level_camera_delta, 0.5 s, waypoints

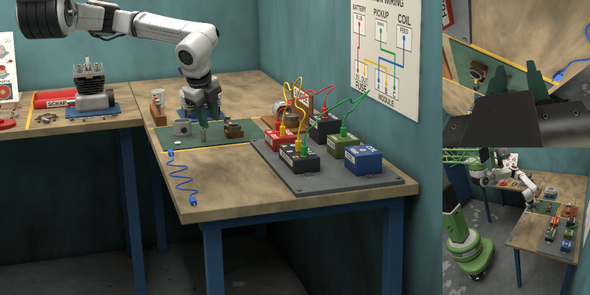R -62 515 1940, 13 93 34, -72 33 -61, 32. Base. Camera 631, -2 30 96, 100 5 0

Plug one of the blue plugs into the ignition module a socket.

R413527500533538548500 B500500500
